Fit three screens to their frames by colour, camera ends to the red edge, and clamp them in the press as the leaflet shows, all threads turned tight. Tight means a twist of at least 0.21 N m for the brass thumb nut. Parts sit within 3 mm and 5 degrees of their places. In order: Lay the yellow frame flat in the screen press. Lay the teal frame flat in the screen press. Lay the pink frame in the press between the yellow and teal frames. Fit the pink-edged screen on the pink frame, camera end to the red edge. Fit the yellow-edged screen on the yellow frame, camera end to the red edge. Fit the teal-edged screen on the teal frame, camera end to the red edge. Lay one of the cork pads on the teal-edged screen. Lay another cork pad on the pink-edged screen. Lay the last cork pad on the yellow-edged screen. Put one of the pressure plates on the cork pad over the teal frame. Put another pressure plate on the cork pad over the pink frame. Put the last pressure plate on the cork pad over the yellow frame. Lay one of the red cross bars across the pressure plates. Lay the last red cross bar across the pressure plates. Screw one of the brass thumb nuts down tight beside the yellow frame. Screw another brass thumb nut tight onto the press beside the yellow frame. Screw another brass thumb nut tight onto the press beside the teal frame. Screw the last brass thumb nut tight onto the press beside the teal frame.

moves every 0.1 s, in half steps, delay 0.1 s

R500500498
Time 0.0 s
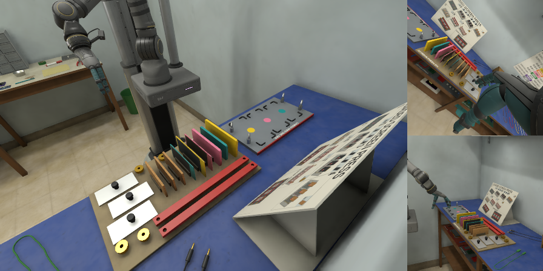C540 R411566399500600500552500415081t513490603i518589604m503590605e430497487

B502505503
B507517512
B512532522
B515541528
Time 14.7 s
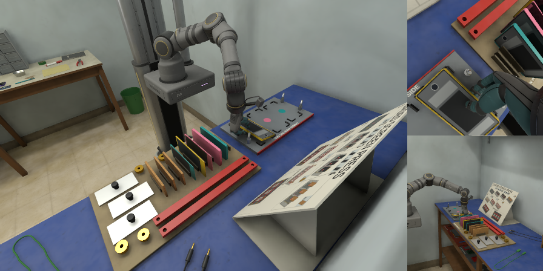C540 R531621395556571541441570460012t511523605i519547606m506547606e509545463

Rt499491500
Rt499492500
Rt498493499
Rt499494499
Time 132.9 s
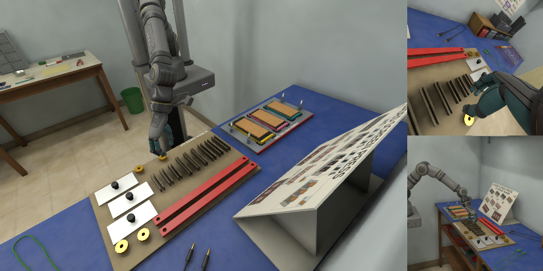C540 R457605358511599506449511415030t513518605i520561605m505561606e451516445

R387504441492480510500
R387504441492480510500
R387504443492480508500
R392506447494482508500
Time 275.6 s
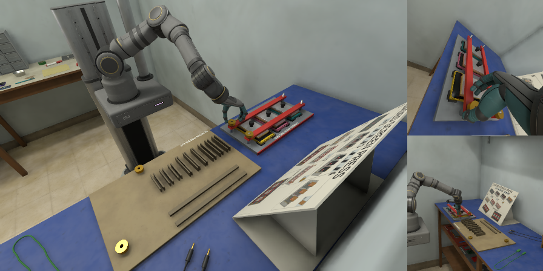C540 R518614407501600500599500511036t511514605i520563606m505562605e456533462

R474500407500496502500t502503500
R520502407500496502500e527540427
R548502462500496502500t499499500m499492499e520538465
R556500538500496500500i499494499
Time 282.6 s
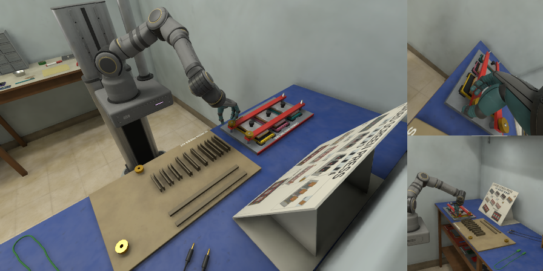C540 R514614401501600500587499548036t513517605i520563605m507567606e460538447

R557502485m499493499
R539500556i499494500e504502538
R488498595i500498500e494468582
R445496576
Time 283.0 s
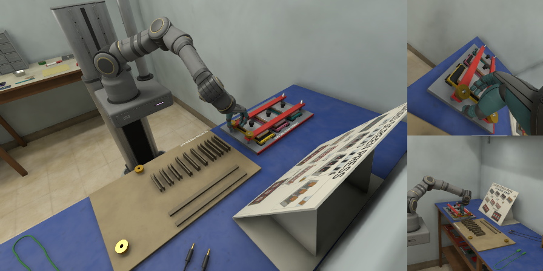C540 R522615400500600499588500548037t509513605i520563605m506562606e460540448

R437498513t509507500
R459498444t507509500
R510500403t502503500
R550500420
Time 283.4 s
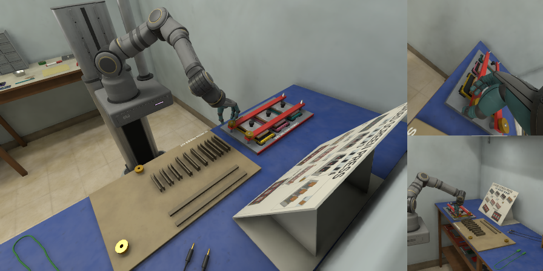C540 R514614401501600500587499548035t513517605i520562605m507567606e460538447

R557502483t499499500
R537500556
R488498595e492466580
R448496580e483456579
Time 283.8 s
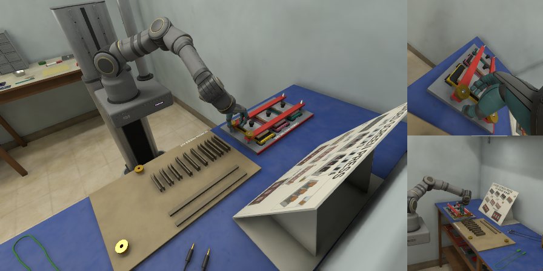C540 R522615400500600499588500548036t509513605i520562605m506562606e460539448

R457498526t510506500
R491498468t509509500
R512500445t502503500
hold
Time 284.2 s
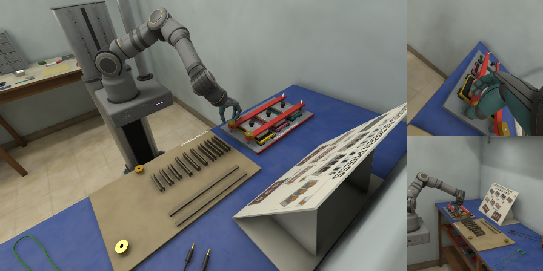C540 R517614403500600500588500548033t514516604i520562605m506562606e460538449

Rt499499500
hold
R498500498
Rt500503500i500497500m500497500
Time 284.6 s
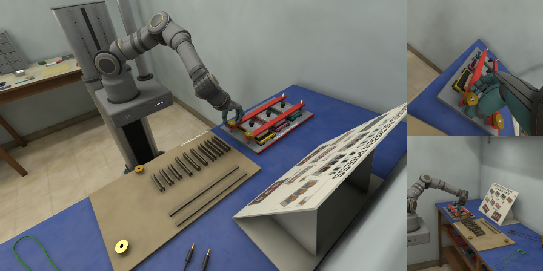C540 R518614400500600500588500548034t513516604i520562605m506562606e460539448

Rt500505500i500495500m500494500
Ri500495500
R500498498t499504500i500495500m500494500
R500498498500502500500t499499500i500495500m500497500
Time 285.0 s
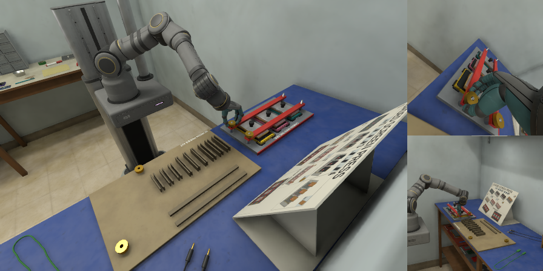C540 R518615400500600500588500548026t513519605i520557605m506557606e460539448

Ri500495500m500499499
R498498498500504500500t500505499i500498500m500497499
R498498498500506500500t501516496i499495498m499492497
R498498498500510500500t502521494i498492497m499490496
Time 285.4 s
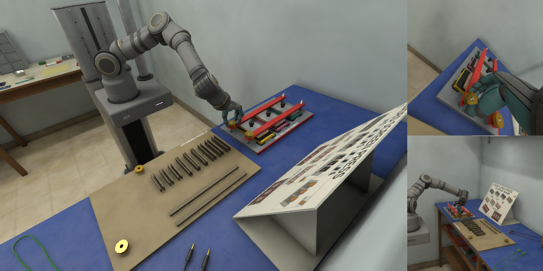C540 R518614400500600500589500546023t513520604i520555606m506556605e460538448

R498498498500516500500t502519495
R498498500500524500500i499491498
R498498500500532500500t503520494i499491497m500490496
R498498498500540500500t504522493i499489497m500489496
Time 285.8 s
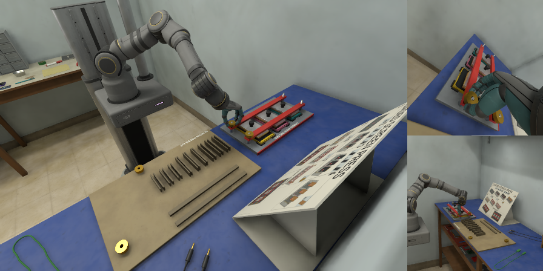C540 R518615400500600500594500535022t511521604i520555605m505555605e459537451

R500498498500544500500t505524492i498488496m500488495
R498498498500546500500t506526491m499487495
R498498500500546498500e492492540
R498498500500546500500
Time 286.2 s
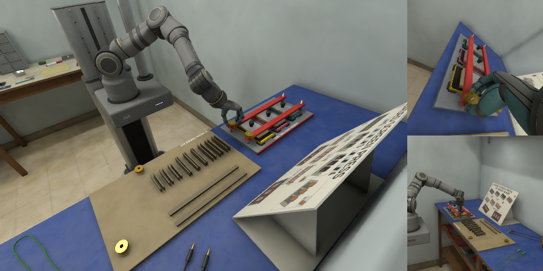C540 R518615400500600500600500509021t510521604i521554605m505555605e458534457

R500498498500548500500
R500498498500546500500t509525491
R500498498500544500500
R500498498500538500500
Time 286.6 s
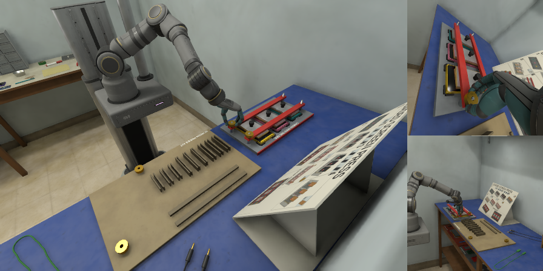C540 R518615400500600500598500481021t508521604i521554605m505555605e456534463

R500498498500536500500
R498498498500534500500t511525491i497488496
R498498498500528500500e497506526
R498498498500520500500t513526491
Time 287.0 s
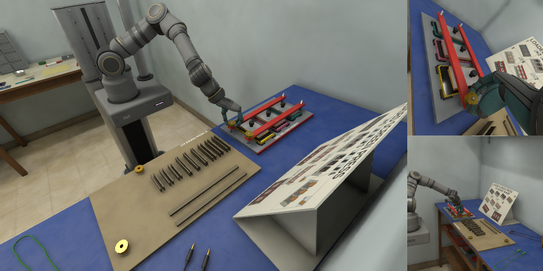C540 R518615400500600500593500462020t507522604i521554605m505555605e455534467

R498498498498516500500
R498498498498514500500
R498498498500514500500t515526490
R498498498500514500500
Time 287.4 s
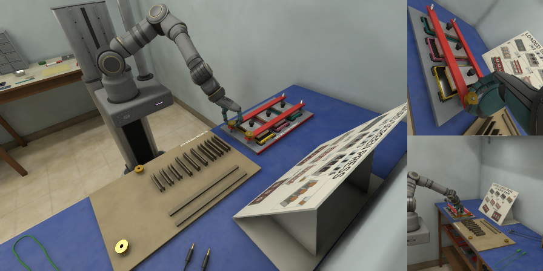C540 R518615400500600499589500455021t508521604i521554605m505556606e455534470

R500498498500514500500
R498498496500512500500t506524491m500485493
R498498496500512500500
R498498496500512500500t503523492
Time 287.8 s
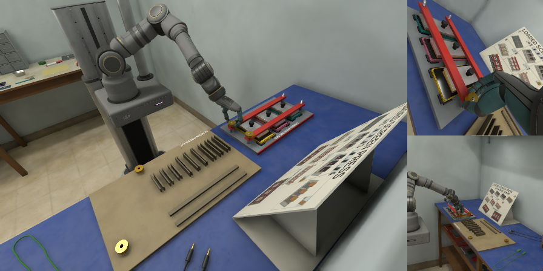C540 R518615401500600500586500449019t517523604i520553605m506556606e455535471

R496498496500514500500
R496498496500514500500
hold
hold
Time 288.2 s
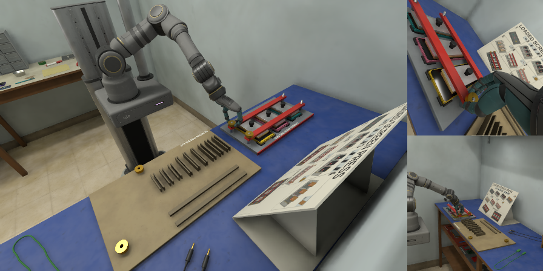C540 R518615401500600500582500443019t515522604i520552605m506556606e455535472

R496498494
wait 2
R496498494500510500500
R496498494500518500500
R496498494500526500500
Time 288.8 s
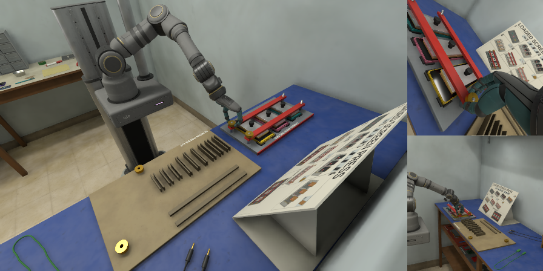C540 R518614401500600500580500440020t514522604i520552605m506556606e455536473

R496498494500526500500
R496498494500528500500
R494498494498526500500
R498500498500492500500
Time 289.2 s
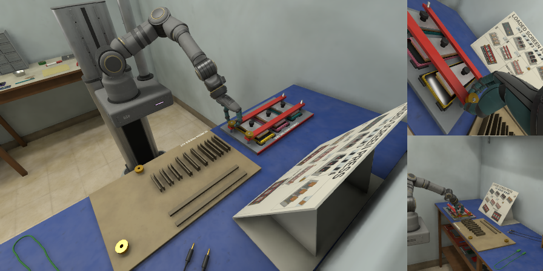C540 R518615401501600500570500429020t511522604i520551605m507557606e455538476

hold
Rt509524491i498492497m498483493
hold
hold
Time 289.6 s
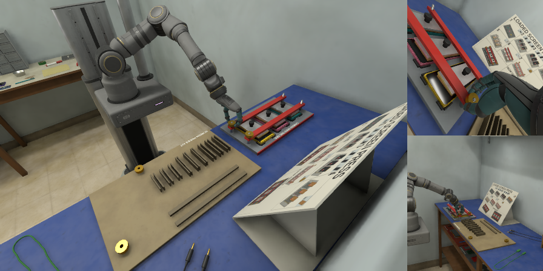C540 R518615401501600500576500435019t512522604i520551605m506557606e454536474

Re505520512
Re507542526
R498498496500502500500e510564536
Re509572534
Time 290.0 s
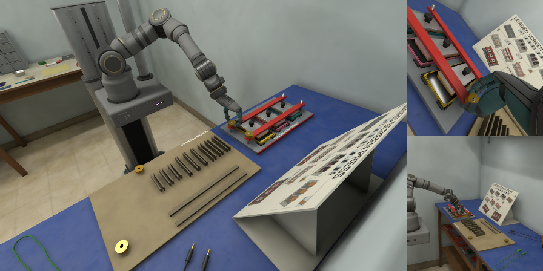C540 R518615401501600501576500435019t513522604i520551605m506557606e455541477

Re507578532
R498498496500504500500e505576526
R498498498500512500500e501556520
R498498498498522500500
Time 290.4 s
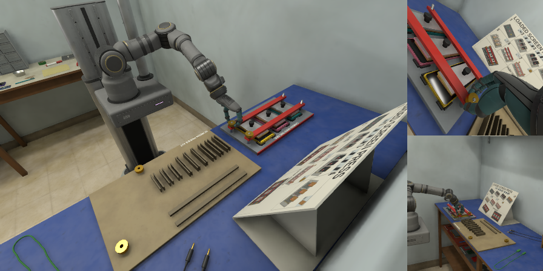C540 R518615401500600500574500433020t512522604i520551605m506557606e456554482

R498498498498528500500
R498498496500530500500
R494498494500530500500t501518494m498482492
R492498494500526500500t498516494i499493497e498532508
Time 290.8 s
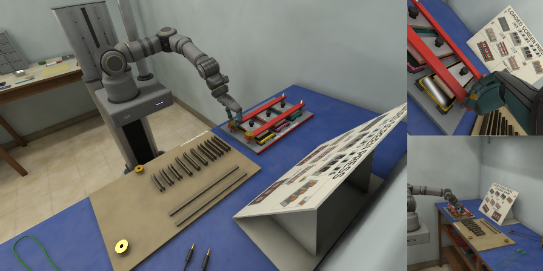C540 R519615401501600500563500422013t519528603i519549604m506557606e456556483

R490498494500518500500
Rt495515494m500486494
Rt495511495i499493498m500484494
hold
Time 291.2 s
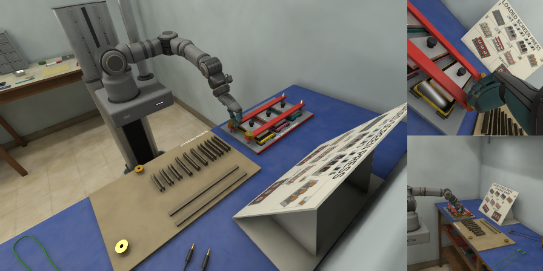C540 R519615401501600500557499418002t521537600i519547603m505556606e456560484

Rt495511495m499483493
Rt497511496m500483494
Rt495502500i500500499m500490496
Rt492487503i501511501m500502498
R490500496t491477504i501515502m499509499
R492500496t490475504i500516502m499509499
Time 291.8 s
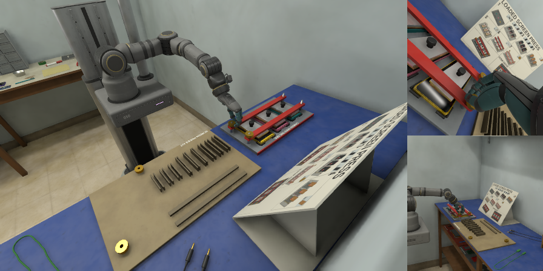C540 R519614401501600500557499418011t522534601i520555605m506559605e456560484

R494500498t489473503i500511501m500508500
R498492500t490482500i500505500m500503500
R502470502500498500500t497496500
R496446494t500503500m500499500e500498500
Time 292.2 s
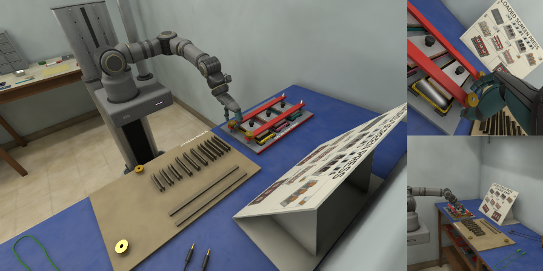C540 R518613401501600500556500417045t511508604i520565606m505566605e455559484

R477438469500500500500e506494490
R453446440500502500500t502504500e511494479
R434468413500504500500
R423488397500506500500
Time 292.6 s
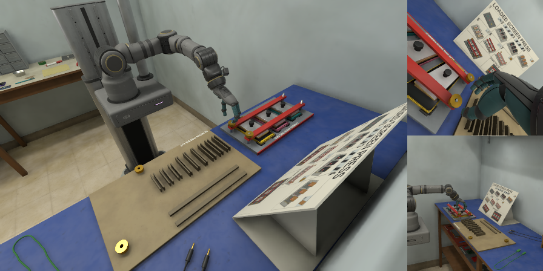C540 R512603393501600500556499417040t512513605i520565606m505565605e457557481

R419506391
R419510391500504500500e525490435
R419510391500504500500e525492425
R419508391500506500500e522496419
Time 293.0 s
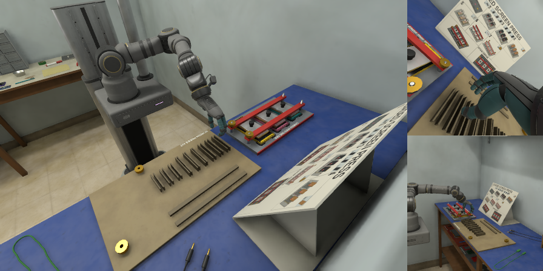C540 R498605374501600500554500416039t513513605i520565606m505565605e461555470

R417508392500506500500e518494415
R417508392500506500500e514498407
R417508392e510502401
R419508391500504500500
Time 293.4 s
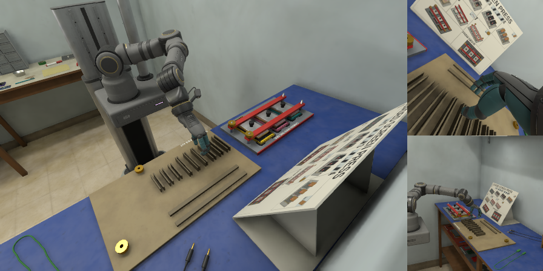C540 R484606355501600500551500414039t513513605i520565606m505565605e464554454

R417508392500506500500
R419510391
R419508391500506500500e479510393
R419508391e471514395
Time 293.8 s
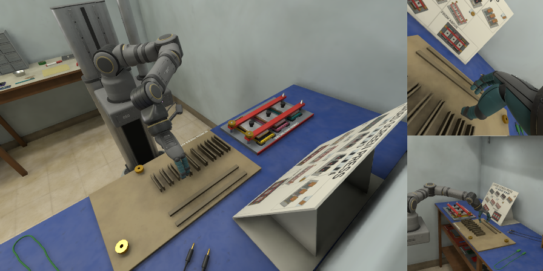C540 R470608337501600501548501413039t513513605i520565606m505565605e462554435

R417508394498506500500e463518394
R417508394e453514394
R417508394498506500500
R419508391
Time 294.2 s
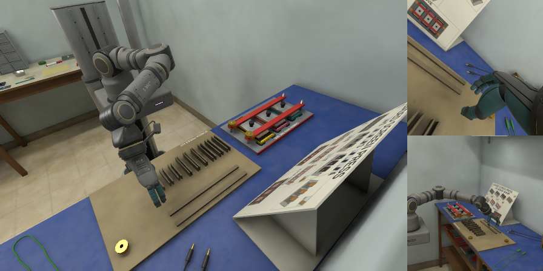C540 R456609318500600501546500411039t513513605i520565606m505565605e455557416

R419508393500506498500
R423512399
R436520417498504498500
R453530438
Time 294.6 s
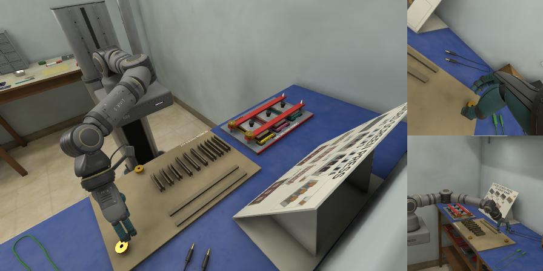C540 R443612300500600501544501410039t513513605i520565606m505565605e440559399

R474532465498502500500
R489528484
R498520494
R502512498
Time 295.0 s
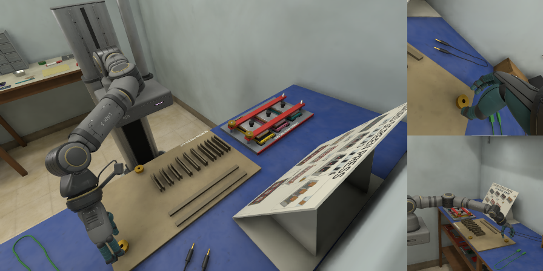C540 R439617296500600501543500410039t513513605i520565606m505565605e434562395

hold
hold
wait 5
R500500502
hold
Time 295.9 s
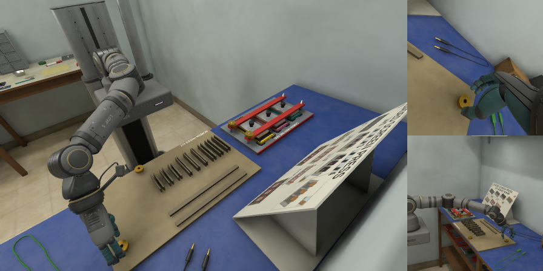C540 R439617295500600500543500410039t513513605i520565606m505565605e434563395

hold
hold
R500500502
R500510504
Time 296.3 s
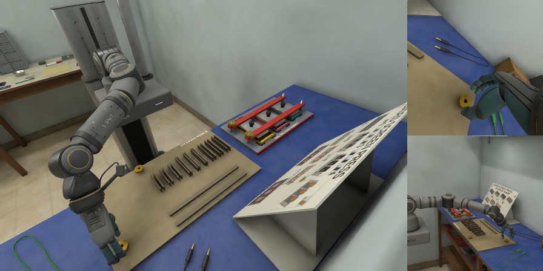C540 R440618296500600500543500410039t513513605i520565606m505565605e434563395

R502522506500502500500
R500530504e506520508
R500530504
hold
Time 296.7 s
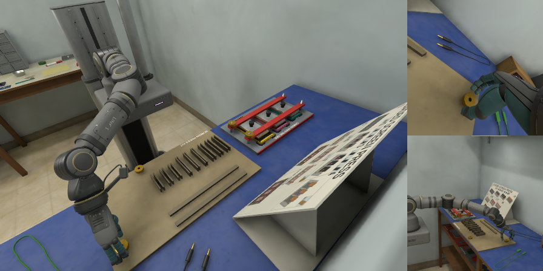C540 R440622297500600500542500409039t513513605i520565606m505565605e435565396

R500506500
hold
hold
R500500500t500503500i500497500m500497500
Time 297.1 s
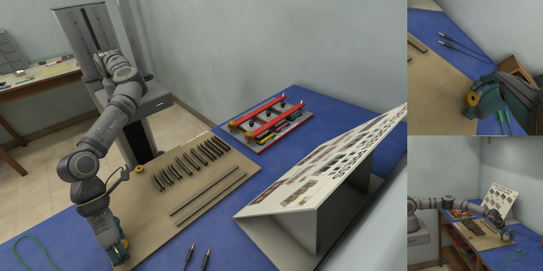C540 R440623297500600500542500409039t513513605i520565606m505565605e435566396

Rt500505500i500494500m500495500
Rm500495500
Rt500505500i500494500m500495500
Rt500505500i500494500m500495500
Rt500505500i500494500m500495500
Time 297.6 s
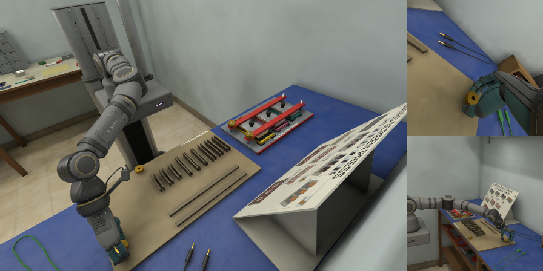C540 R440623297500600500542500409028t513519605i520558606m505559605e435566396

Rt500505500i500494500m500495500
Rt500502499i500498499m500499499
Rt500507498i499497499m500497499
Rt501513496i499495498m500495497
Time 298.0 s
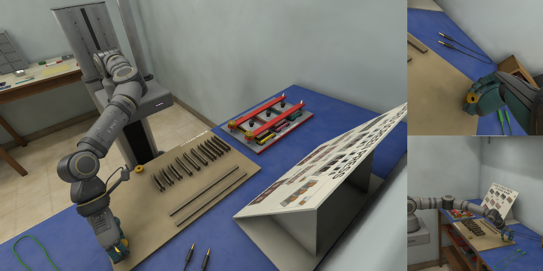C540 R440623297500600500542500409023t513520605i521555606m505557606e435566396

Rt501515496i499494498m500493497
Ri499493498
hold
hold
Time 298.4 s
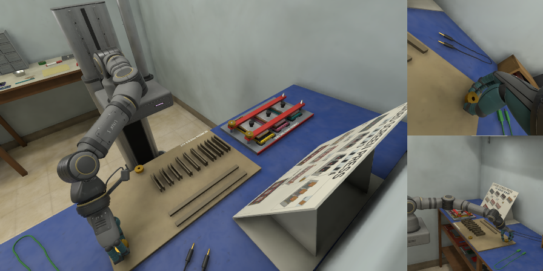C540 R440623297500600500542500409021t513522604i520554605m506557605e435566396

R500494500
R500472500
R500444500
R498414500
R498400500
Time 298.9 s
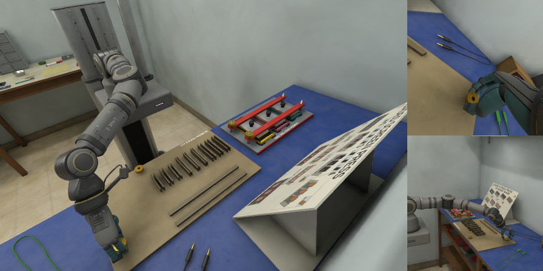C540 R440618297501600500542500409021t513522604i520554605m506557605e436562396

R496402502
R498418502
R498448502
R500474500
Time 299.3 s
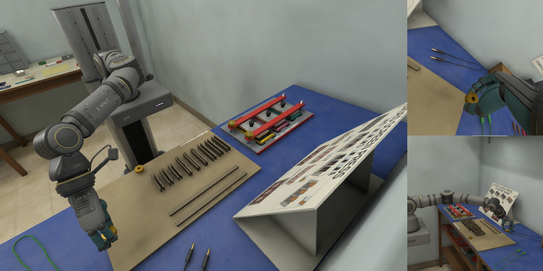C540 R440602297500600500542500409021t513522604i520554605m506557605e436555397

hold
R498498500
hold
hold
B500506500
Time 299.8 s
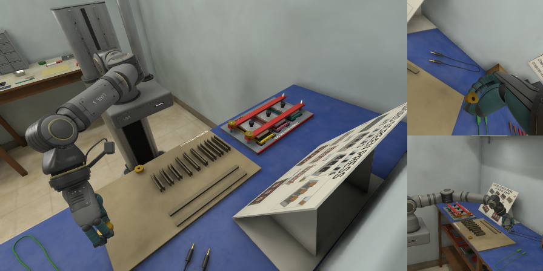C540 R439600297500600500542500409021t513522604i520554605m506557605e436555397

B500517500
B500530500
B499542500
B499552499
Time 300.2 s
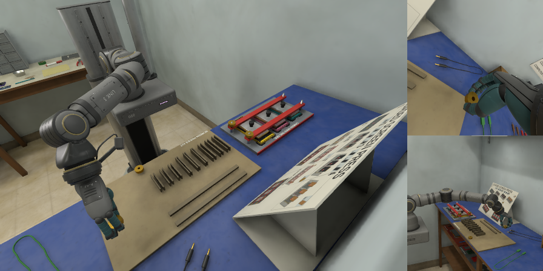C540 R448600303501600500542500409021t513522604i520554605m506557605e444555403

B499561499
B499567499
B499570500
B499570500
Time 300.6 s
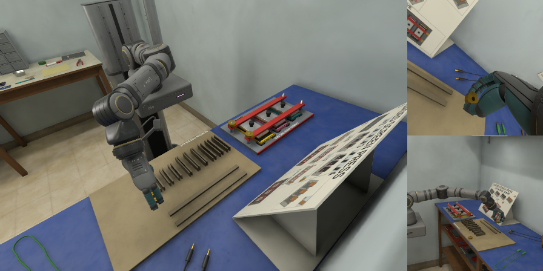C540 R468600319500600500542500409021t513522604i520554605m506557605e464555419

B499568500
B499564499
B499558499
B500549499
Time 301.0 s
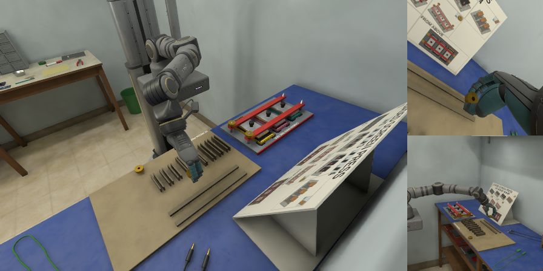C540 R489600334500600500542500409021t513522604i520554605m506557605e485555434

B500538500
R498500498500500500500 B500526500
B499513500
hold
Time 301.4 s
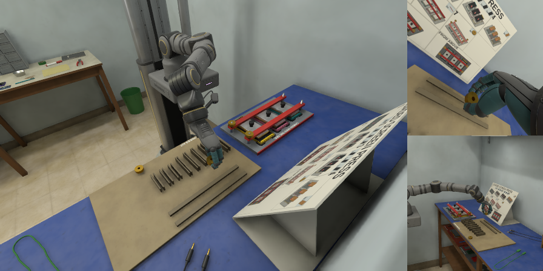C540 R498600341500600500542500409021t513522604i520554605m506557605e494555441

hold
hold
hold
hold
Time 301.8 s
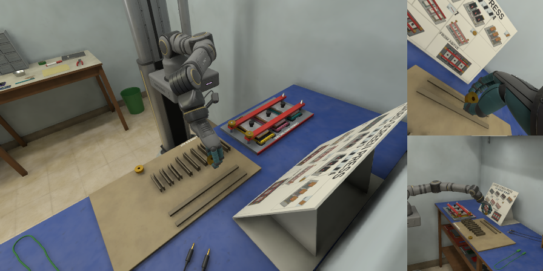C540 R498600341500600500542500409021t513522604i520554605m506557605e494555441

hold
R515498519500494500500
R532498543500488500500
R555498570500480500500
R568498587500474500500
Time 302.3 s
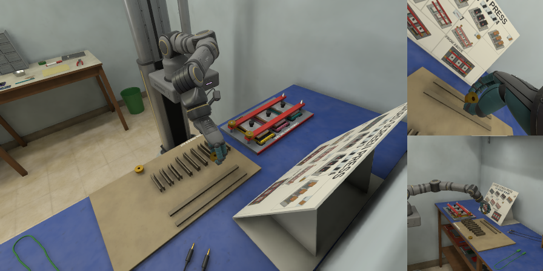C540 R502600347500600500547500412021t513522604i520554605m506557605e500553446

R576500597500470500500e567480575
R579498603500468500500e562482579
R579498603502468502500e554484582
R581498603502468502500e546482582
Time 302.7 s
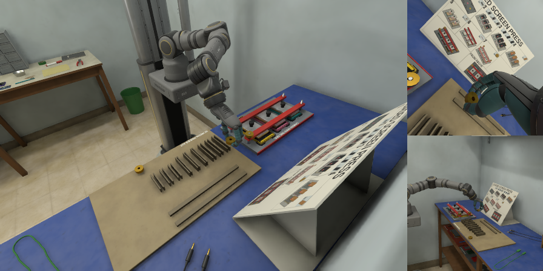C540 R516600364500600499562499422021t513522604i520554605m506557605e511550460

R581498603502468500500e540484580
R581498603502468500500
R581498603502468500500
R581500603502470500500
